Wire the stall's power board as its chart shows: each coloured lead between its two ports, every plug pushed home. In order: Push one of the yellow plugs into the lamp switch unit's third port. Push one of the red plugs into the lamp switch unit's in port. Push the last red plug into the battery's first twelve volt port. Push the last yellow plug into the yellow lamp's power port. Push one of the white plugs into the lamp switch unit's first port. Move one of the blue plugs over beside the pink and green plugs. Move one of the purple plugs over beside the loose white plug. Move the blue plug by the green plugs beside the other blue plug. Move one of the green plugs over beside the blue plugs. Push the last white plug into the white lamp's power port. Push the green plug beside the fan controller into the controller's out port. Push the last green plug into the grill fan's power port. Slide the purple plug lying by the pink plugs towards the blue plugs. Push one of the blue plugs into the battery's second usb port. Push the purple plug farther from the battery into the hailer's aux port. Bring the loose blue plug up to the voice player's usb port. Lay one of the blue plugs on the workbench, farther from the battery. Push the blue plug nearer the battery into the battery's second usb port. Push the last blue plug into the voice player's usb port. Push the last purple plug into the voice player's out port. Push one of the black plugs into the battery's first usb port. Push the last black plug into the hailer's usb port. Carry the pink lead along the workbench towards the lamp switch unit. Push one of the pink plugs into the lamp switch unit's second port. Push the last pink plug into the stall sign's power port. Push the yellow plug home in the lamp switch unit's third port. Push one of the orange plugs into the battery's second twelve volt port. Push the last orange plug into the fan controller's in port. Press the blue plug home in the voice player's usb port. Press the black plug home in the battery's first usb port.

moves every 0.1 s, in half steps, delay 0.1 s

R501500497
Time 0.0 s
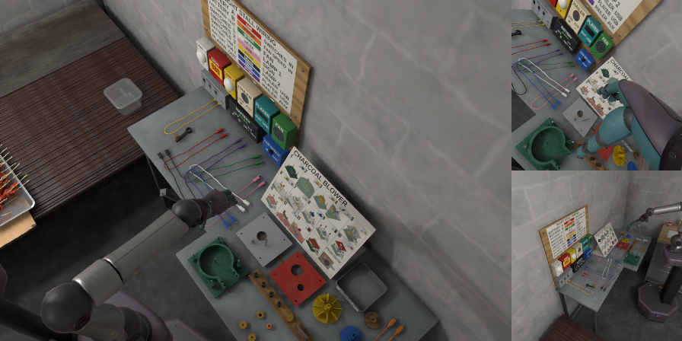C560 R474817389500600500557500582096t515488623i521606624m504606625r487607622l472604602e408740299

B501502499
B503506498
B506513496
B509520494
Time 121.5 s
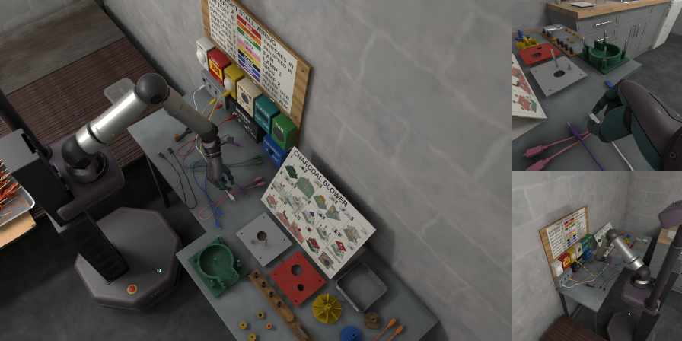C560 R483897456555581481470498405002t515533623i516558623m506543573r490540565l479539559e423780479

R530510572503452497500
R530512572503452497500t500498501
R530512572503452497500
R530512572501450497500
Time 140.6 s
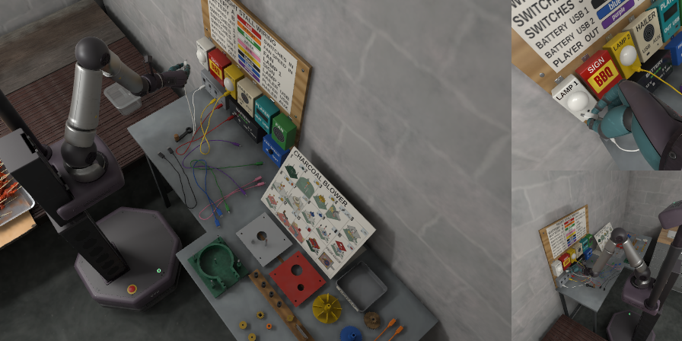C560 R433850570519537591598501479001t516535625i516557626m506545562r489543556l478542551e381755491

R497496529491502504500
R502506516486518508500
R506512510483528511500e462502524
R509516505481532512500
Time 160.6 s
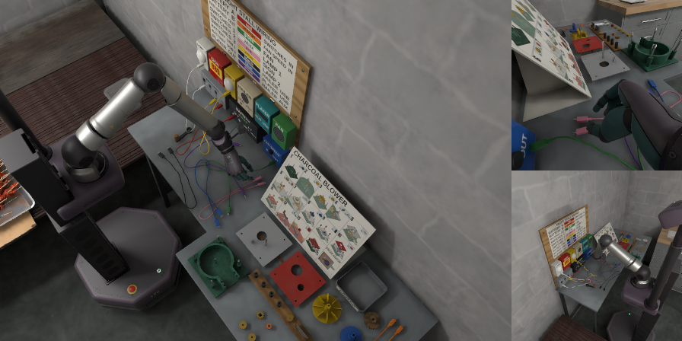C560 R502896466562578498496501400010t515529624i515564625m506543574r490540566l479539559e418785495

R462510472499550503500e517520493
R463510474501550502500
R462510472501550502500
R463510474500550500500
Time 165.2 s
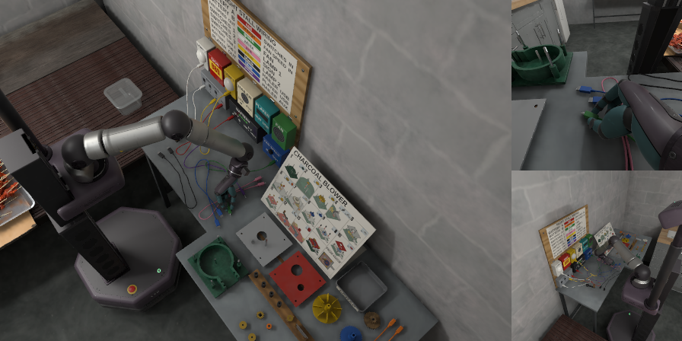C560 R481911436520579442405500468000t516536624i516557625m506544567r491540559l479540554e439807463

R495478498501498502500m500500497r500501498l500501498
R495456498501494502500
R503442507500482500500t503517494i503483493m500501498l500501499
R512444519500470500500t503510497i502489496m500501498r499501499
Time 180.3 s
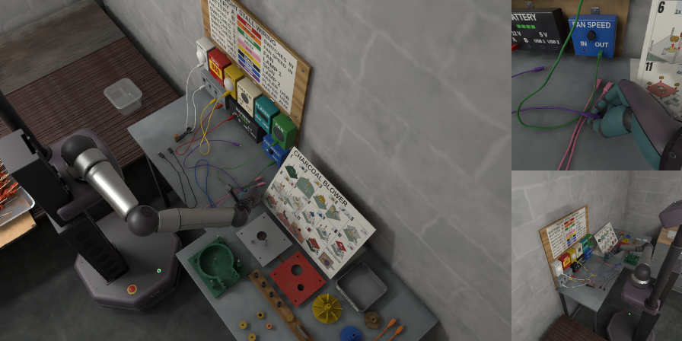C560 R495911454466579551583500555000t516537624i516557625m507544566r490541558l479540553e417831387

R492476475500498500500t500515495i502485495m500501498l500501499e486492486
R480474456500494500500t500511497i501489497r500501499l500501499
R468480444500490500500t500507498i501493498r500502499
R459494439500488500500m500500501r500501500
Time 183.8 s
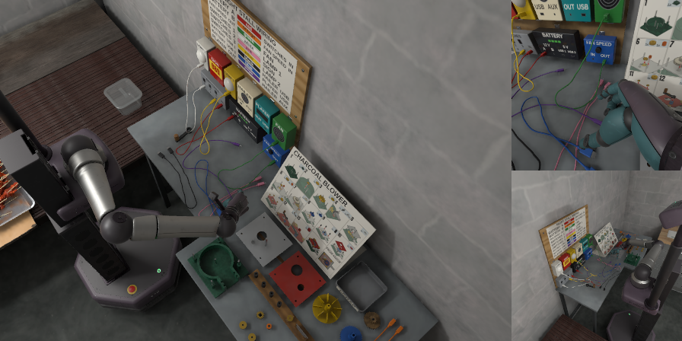C560 R482890436462578549579500561062t515496625i515601625m506544574r490540566l479539560e402817376

hold
hold
R496500500500508500500t500509501i500496501
R493502499500518500500t500517501i500489502
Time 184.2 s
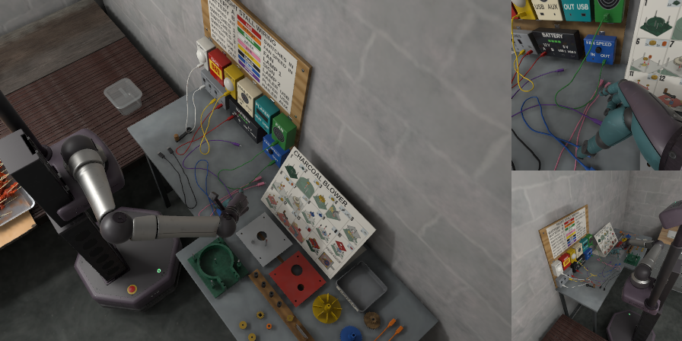C560 R482890436462578549579500561072t515487623i515606624m506544574r490540566l479539560e402817376

R490504496499532498500t500515498i500486501
R487504495499542498500t500511493i500487495
R485506495497548499500t501511486i500489489
R485506495497550499500t501510485i501488483
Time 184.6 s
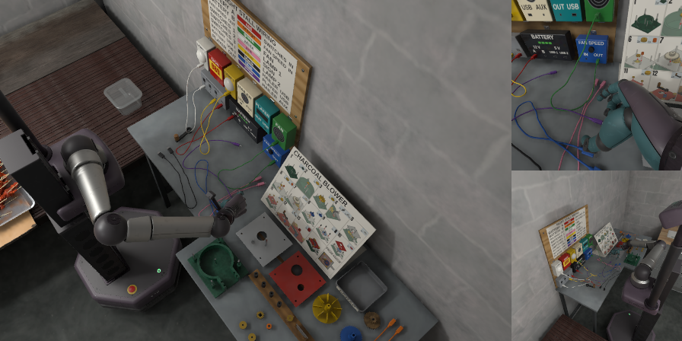C560 R482890436469579554586499550045t515506621i515589624m506544574r490540566l479539560e397815373

R485508495497550499500t501512490i501490488
R485506495499550498500t501512495i501490494
R486508497500550500500t500506499i501490499
R486508497500552500500i500495500
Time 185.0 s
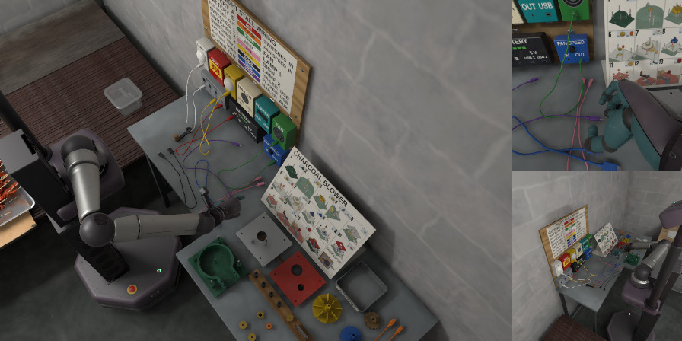C560 R480892435485579559597500525023t517521607i517574608m506544574r490540566l479539560e389809371

R484508498498552501500i501496500
R484508498497552499500i500498500
R484508498497550499500t501503500
R486508497497550499500t500501499i500498499
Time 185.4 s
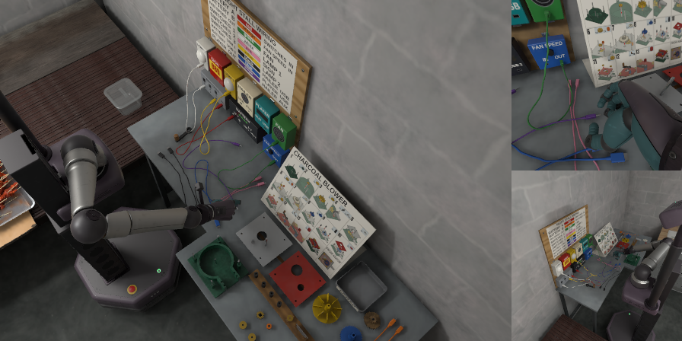C560 R479893435502580561600500498017t516523607i517568608m506544574r490540566l479539560e386803371

R485508500497550499500t501504498i501496498m500500498r500500499l500500499
R485506500497550499500t500501499i500499499m500499500r500500501l501500500
R485506500497550499500t500503499i500497499m500500499r500500499l500500499
R485508500497552499500t500500501i499502501m500500501r500500501l500500501
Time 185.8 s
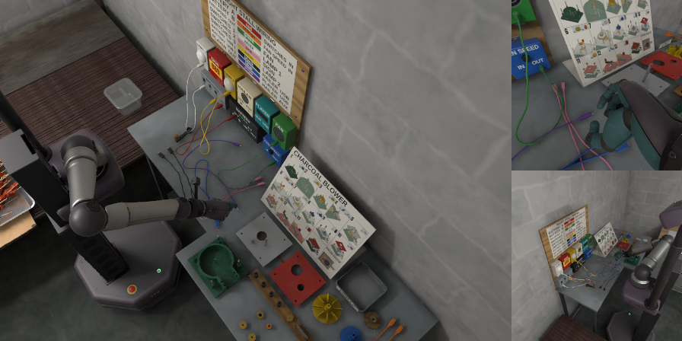C560 R477894434518580557596499471012t517526605i518565607m506543573r490540565l479539559e387796374

R487508499498552501500t500500501
R487508501498552501500
R487508499498550501500
R486508502497550499500
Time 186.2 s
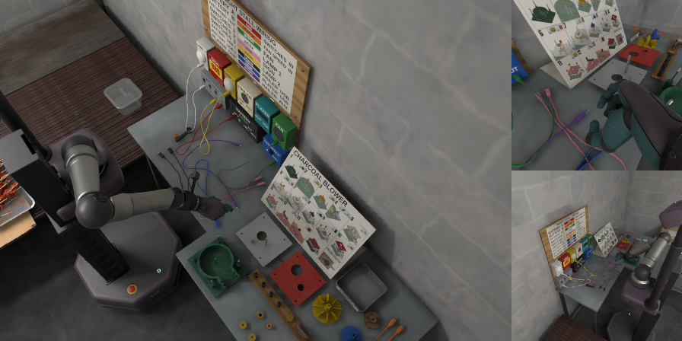C560 R476896434533580549584499445013t517527606i517567607m506543574r490540566l479539560e393792378

R486508502497550499500
R486508502497550499500
R487508501498552501500
R487508501498548501500
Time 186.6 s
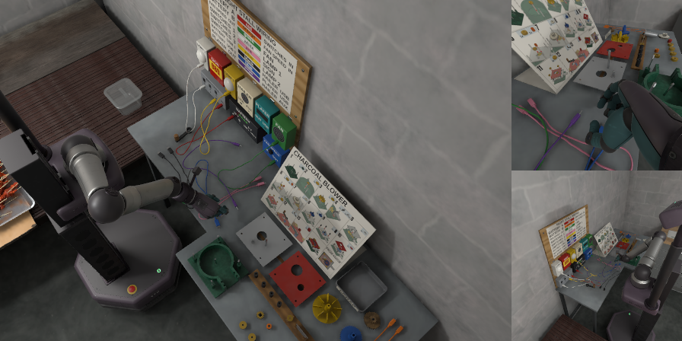C560 R475897433546581538566498425013t517527606i517567608m506543574r490540566l479539560e400793382

R490506502498536501500e540524518
hold
hold
R498500501
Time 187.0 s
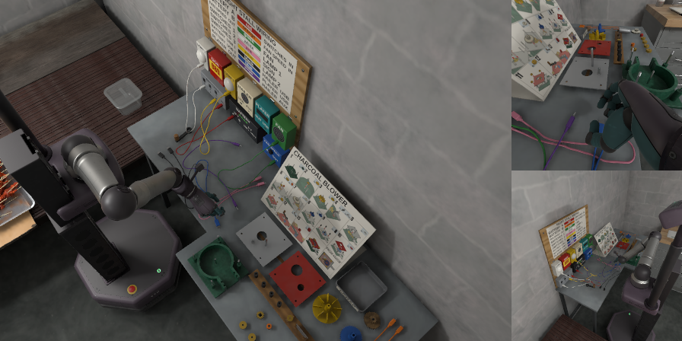C560 R474898433552581527548498412013t517527606i517567608m506543574r490540566l479539560e407796386

hold
hold
R496502502500516500500
R493504503500530500500
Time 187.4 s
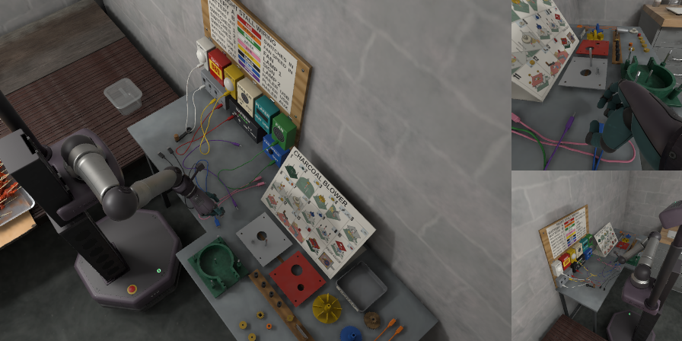C560 R474898433553581526547497412013t517527606i517567608m506543574r490540566l479539560e408797386

R491506504500544500500
R490508502499548503500
R490508502499550503500e547542530
R489508500499552503500
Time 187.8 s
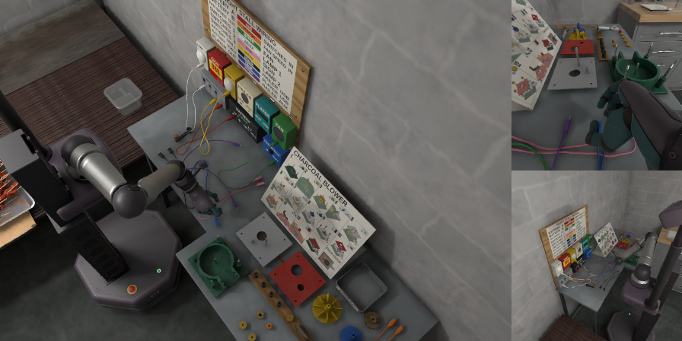C560 R473899433557581514526498404013t517527606i517567608m506543574r490540566l479539560e413801389

R488508503499552503500
R490508502498552501500
R491508504498550501500
R490508502499550503500
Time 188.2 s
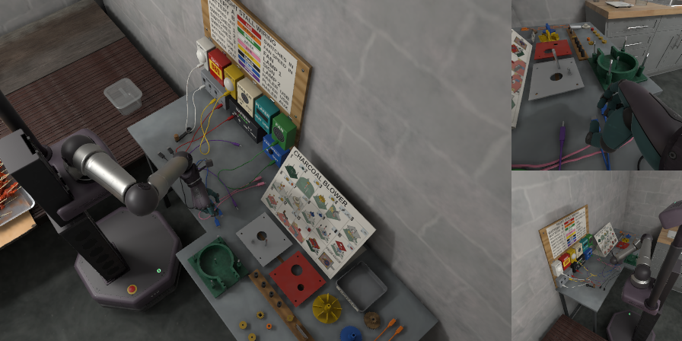C560 R471901432557582497499498400013t517527606i517567608m506543574r490540566l479539560e420807394

R490506502501550502500
R490508502501552502500
R492508501501552502500e532516541
R493508503499550503500e534502551
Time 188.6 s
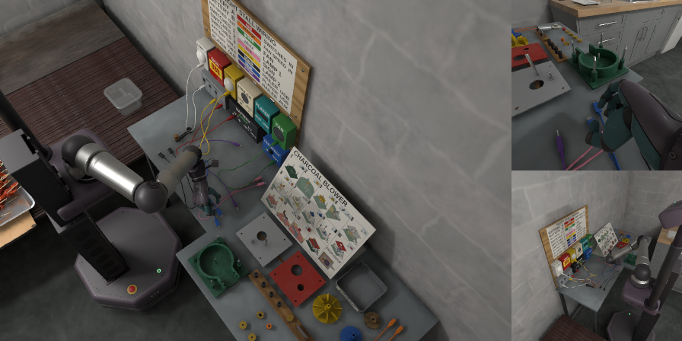C560 R470902432554582482472498404013t517527606i517567608m506543574r490540566l479539560e425813399

R492506501499550503500e531488554
R492506501498550501500e529486553
R492506501498552501500e525486550
R494506500501552502500e524492548
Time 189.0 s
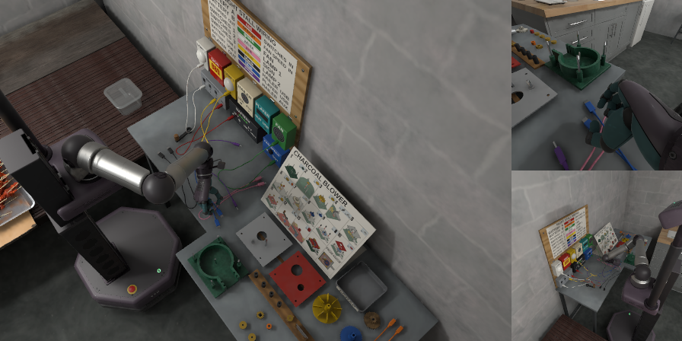C560 R469904431546583468447497415013t517527606i517567608m506543574r490540566l479539560e430813407

R494508500501552502500e521492545
R494506500501550502500e518490542
R493508499501550502500e518494542
R493506499501550502500e514492540
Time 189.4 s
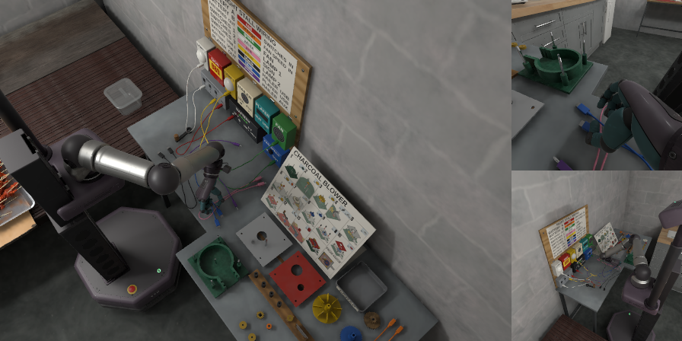C560 R468905431534583456425496434013t517527606i517567608m506543574r490540566l479539560e434811414

R496506500501550502500e515500535
R496506500501548502500
R496504500500540500500e510510520
R495504498500532500500
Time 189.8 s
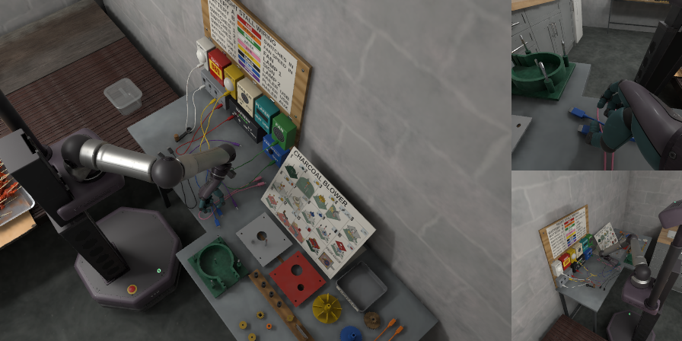C560 R466906430521584449410495456013t517527606i517567608m506543574r490540566l479539560e436811419

Re505502511
R497500499500510500500
hold
hold
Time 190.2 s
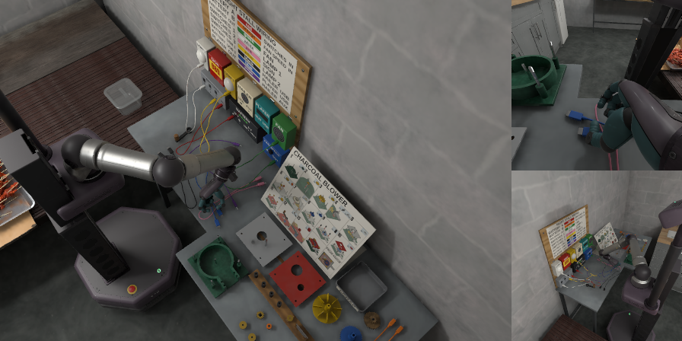C560 R466907430515583447406495466013t517527606i517567608m506543574r490540566l479539560e437811421

hold
R504508483500498500500
R510518468500494500500
R518528454500492500500
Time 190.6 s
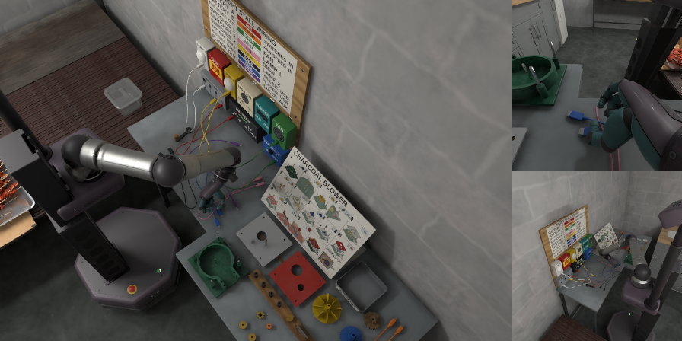C560 R466907429515583447406495466013t517527606i517567608m506543574r490540566l479539560e437811421

R519532451500492500500
R514534460500494500500
R510532472
R505522485
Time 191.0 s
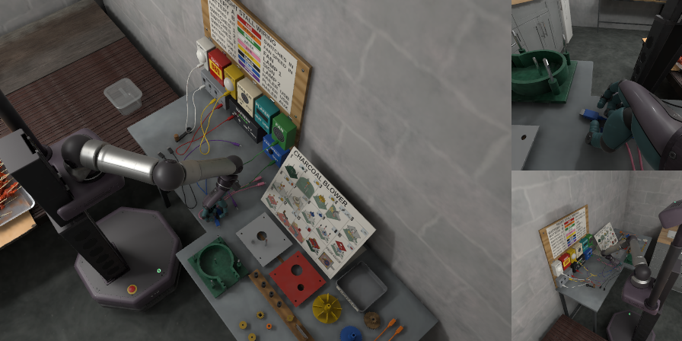C560 R469912422517583448408495462013t517527606i517567608m506543574r490540566l479539560e437814419

R501512493
hold
R497500499
hold
Rr499500500
Rt500505500i500495500
hold
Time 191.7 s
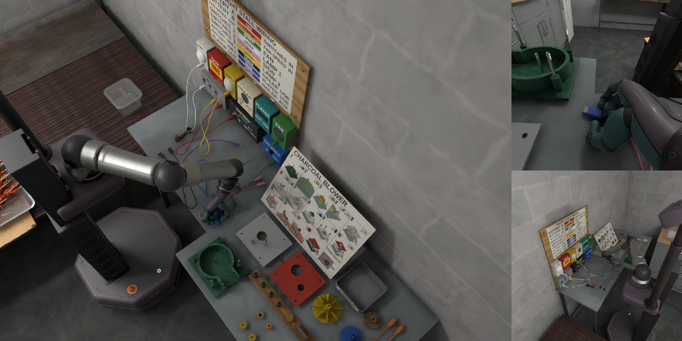C560 R470915421517584448408495462013t517527606i517567608m506543574r490540566l479539560e437816419

Ri500495500
Ri500495500
Rt500501500i500495500
Rt500502500i500499500
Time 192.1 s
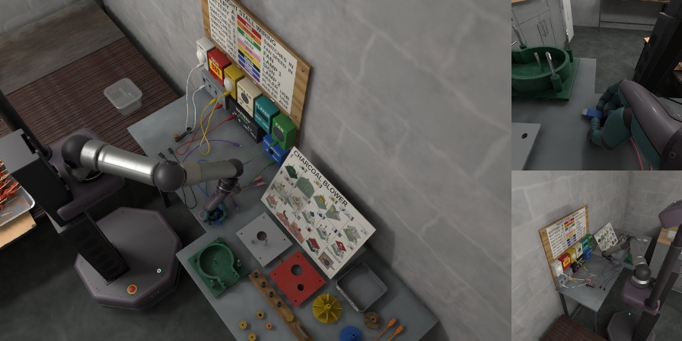C560 R470915421517584448408495462005t517532606i518561608m506543574r490540566l478539560e437816419

Rt501503498i501495497r500500499l500500499
Rt501508496i502490495m500500497r501500497l501500497
Rt502512494i503487493
Rm500500497r500500497l501501497
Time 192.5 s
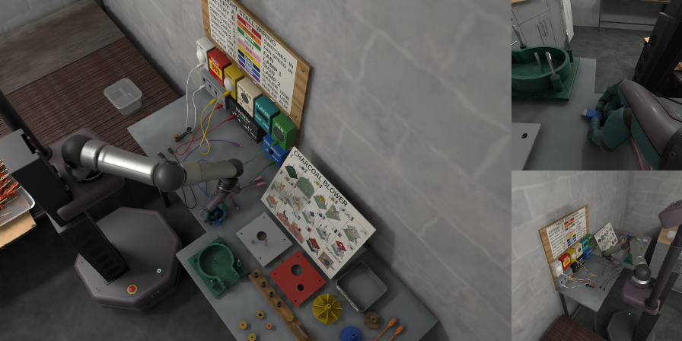C560 R470915421517584448408495462004t518532606i518559608m506543573r490540565l479539559e437816419

Ri501487493m500500497r500500497
Rt501513494m500500497r500500497l500500498
Rm500500497r500500497l500500498
hold
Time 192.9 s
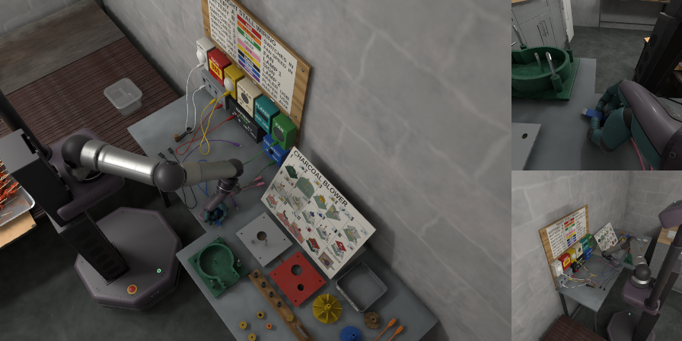C560 R470915421517583448408495462004t518532607i518559608m506543569r490540561l479540555e437816419

R498496501m500500497r500501497l500501498
R496476500500498500500
R491454504500496500500m500500497l500501498
R487446527500484500500i503487493m500501498r499501499l500501498
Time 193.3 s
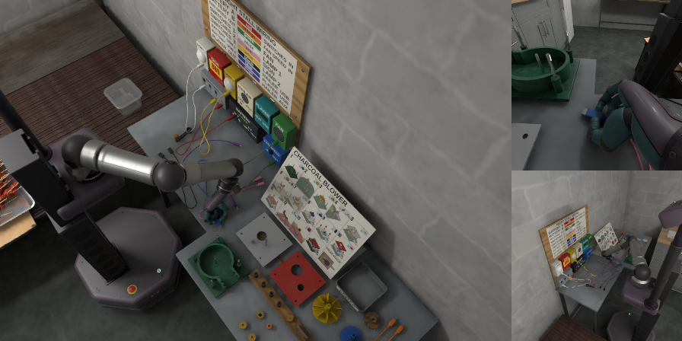C560 R470913421517583448408495461004t518532607i518559608m506543565r490541558l479541553e437816419

R483452553500470500500
R484462576500458500500
R484466587500454500500m500501499r500501499
R484470591502452499500
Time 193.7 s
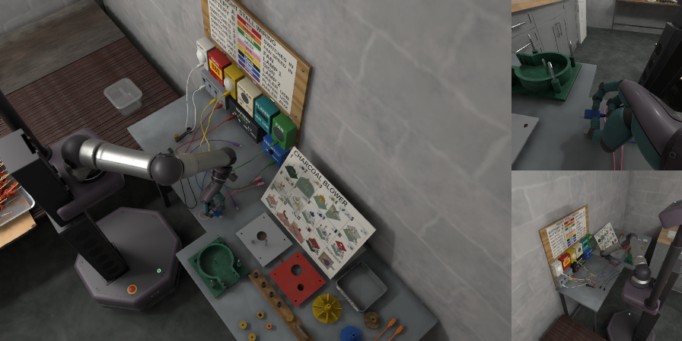C560 R468906429525584451415495447003t517532607i525558608m506544563r490542557l478542551e436808421

R482470592502452499500
R483472589502450499500t502514492r500501499e502470542
R484472591502450499500e502474542
R484472591502450499500
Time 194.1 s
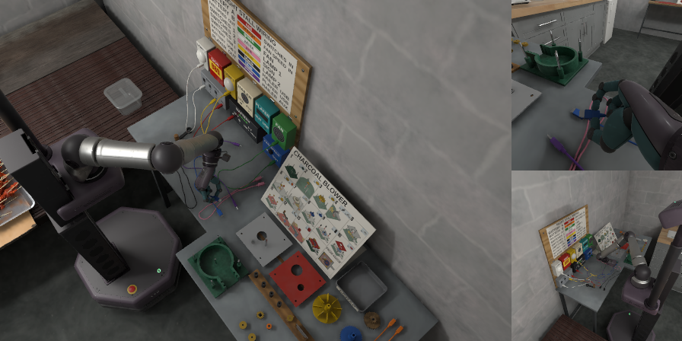C560 R466902443537584460432496427004t517533607i526558609m506545562r490543556l478542551e437802428

R484472591501450497500t503514492i495487492
R483472589501450497500
R485472589502452499500
R485472589502452499500
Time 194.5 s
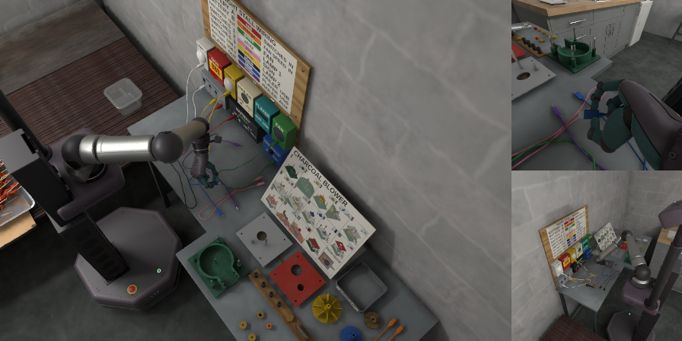C560 R465897458547584473454497411003t517532608i528557608m506545562r490543556l478542551e437798435

R487472588502452499500t504514491i493487491e498480542
R489476589502450499500
R499478585502450499500
R515486578502450499500
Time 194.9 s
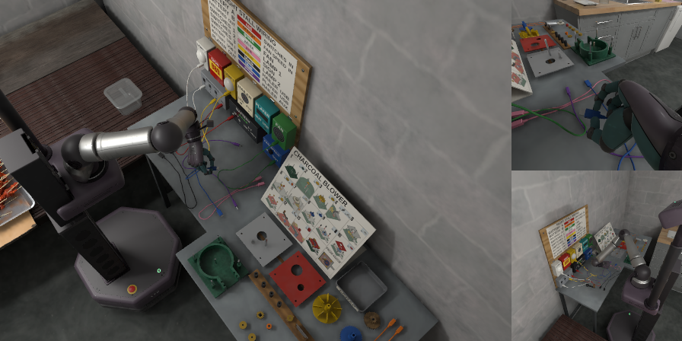C560 R463893473553584487479498402004t518533607i522558609m506545562r490543556l478542551e436794442

R534494572502450499500t504513493i499486492
R551502565502450499500
R563508563502450499500e503506512
R568510560502450499500i501487492e502508506
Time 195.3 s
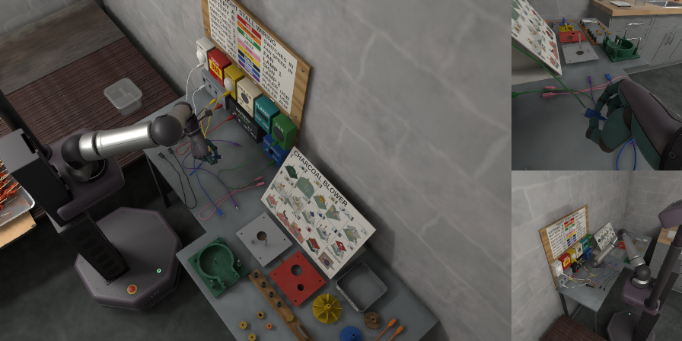C560 R469893485554584502506498400004t520533607i519558609m506545562r490543556l478542551e436793447

R570512560503450501500e503510503
R572512559502450499500e503510503
R572512559502450499500e504510500
R572512559502450499500e506512498
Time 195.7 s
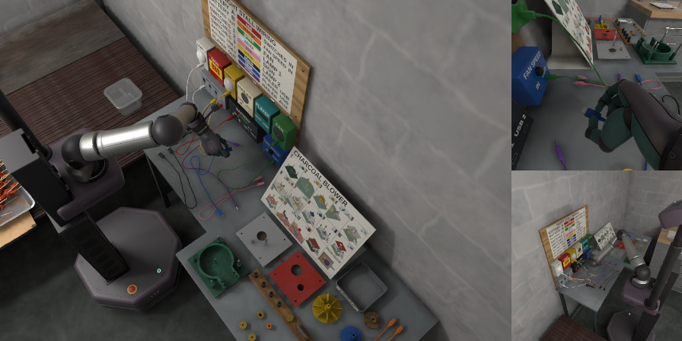C560 R480895495552584517532499405004t521533607i518558609m506545562r490543556l478542551e436794448

R572514559502452499500e506516498
R571528555500456500500t500514492e510528504
R567542552502464499500e515544511
R555548544
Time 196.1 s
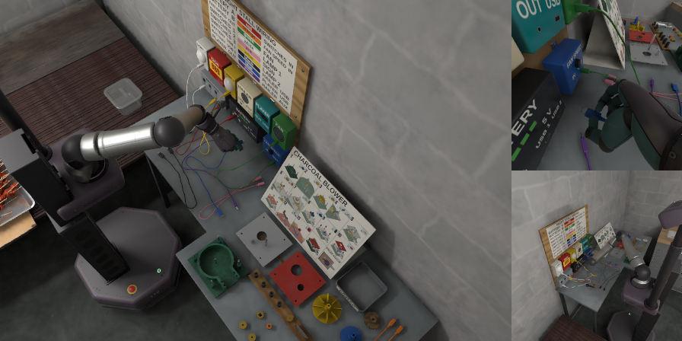C560 R491898505546584530555500417004t521533607i518558609m506545562r490543556l478542551e437796448

R545542535502488499500
R526528522
hold
hold
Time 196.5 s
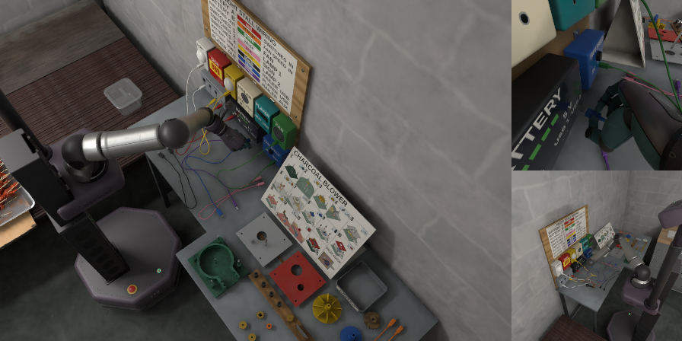C560 R498904511543584534561500421004t521533607i518558609m506545562r490543556l478542551e440803451

R500500500500500500500t499513492
hold
hold
R502498499501496502500t499515492i503486491
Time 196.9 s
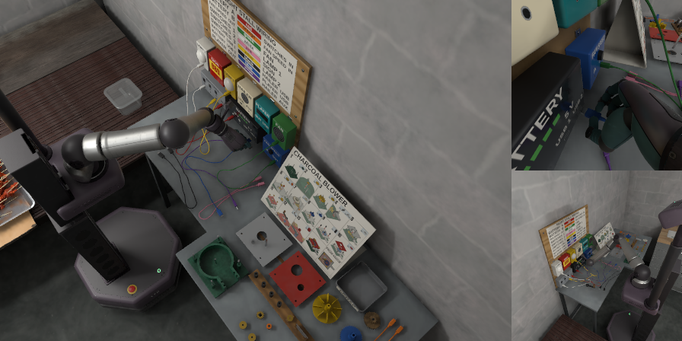C560 R498905511543584534561500421004t521533607i518558609m506545562r490543556l478542551e440804452

R504498498503492503500t499516491i503485490
R506496500504488505500
R506496500504488505500i503484490
R504496500
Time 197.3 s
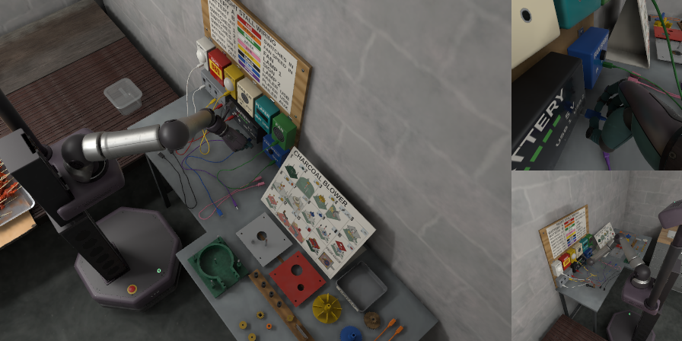C560 R499905511540584536565502424004t520533607i519558609m506545562r490543556l478542551e440803450

R504498500
R503498503501498502500
R506498504
R505498507500508500500
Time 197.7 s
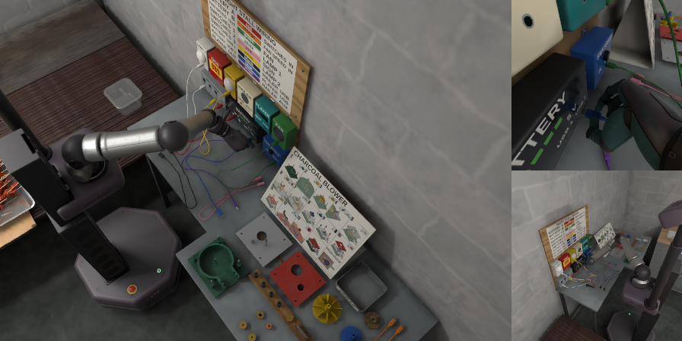C560 R500905512538584538567504426004t519533607i519558609m506545562r490543556l478542551e439803449

R506498508500516500500
R505498511500518500500
R506498510500516500500
R507498512
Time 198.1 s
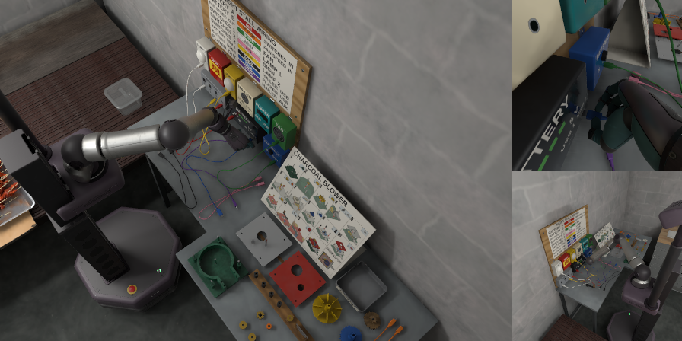C560 R501904512540585535561504421004t516533607i518559610m506545562r490543556l478542551e440804451

R509498511
hold
Ri503483488
R504498505502500499500
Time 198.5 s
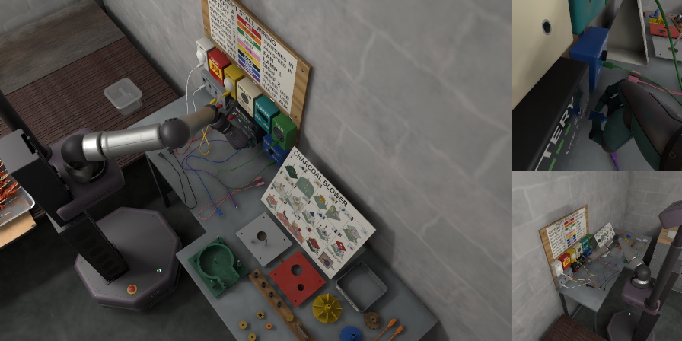C560 R501905513541585534559504419004t515533606i519559610m506545562r490543556l478542551e440805453

R502498506
hold
hold
hold
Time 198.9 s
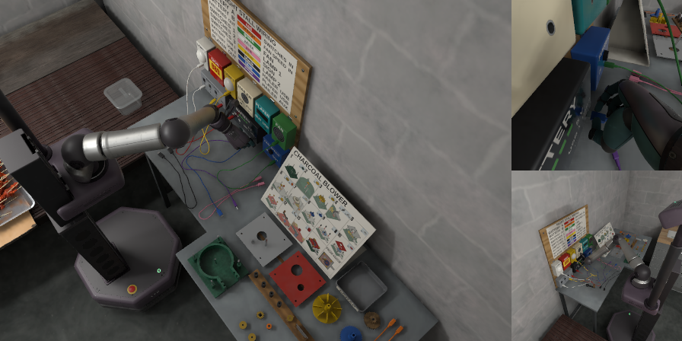C560 R502905513541584534559504419004t516533606i519559610m506545562r490543556l478542551e440805453

hold
hold
hold
hold
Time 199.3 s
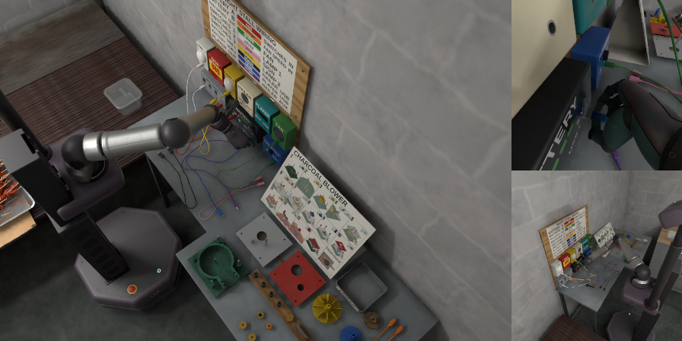C560 R502905513541584534559504419004t516533607i519559609m506545562r490543556l478542551e440805453

hold
hold
hold
hold
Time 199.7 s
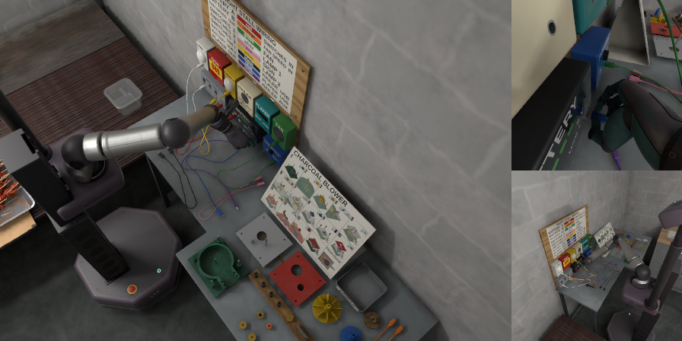C560 R502905513541584534559504419004t516533607i519559609m506545562r490543556l478542551e440805453

hold
hold
hold
hold
hold
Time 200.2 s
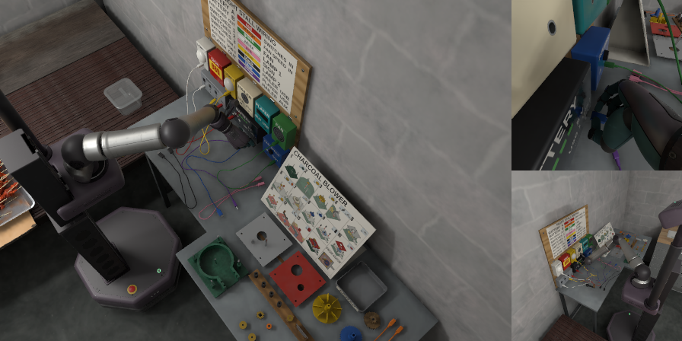C560 R502905513541584534559504419004t517533607i519559609m506545562r490543556l478542551e440805453

R497498499500498500500
R494498496500494500500t504515493i503483488
R492498492500492500500
R489498489500490500500
R488498488500490500500t502517490i503485490
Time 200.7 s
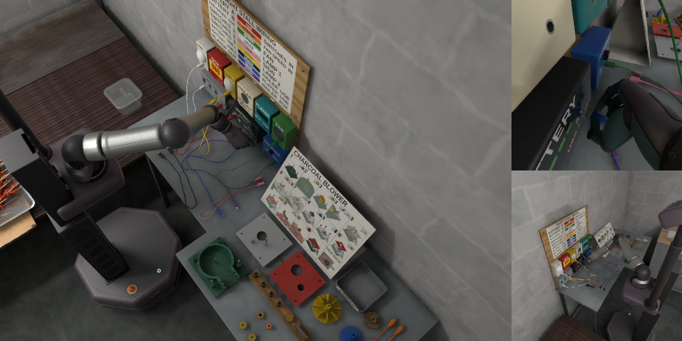C560 R501905513540584535561504421004t518532608i518557608m506545562r490543556l478542551e440804452

R486498488500490500500t502519488i502490495
R487498490500490500500t501518487i500497503
R489498489500492500500t501517488i499500506m500500501
R492500492500494500500t500512492i499499505r500500501l500500501
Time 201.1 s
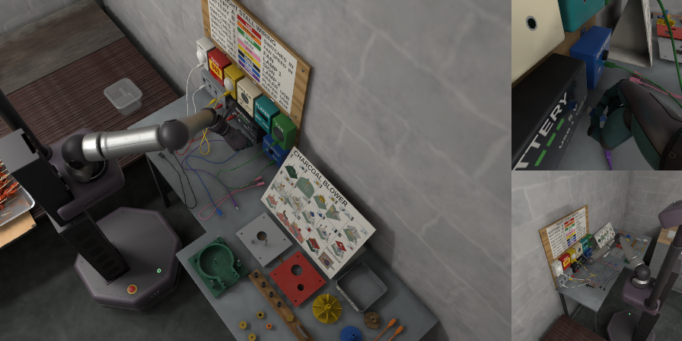C560 R500904512538584537565504424000t519538607i521545598m506545562r490543556l478542551e439803450

Rt501513492i500498505
Rt501514490i500497504
Rt502516491i500497504
R497498499t501514492i499499505m500499501l501499500
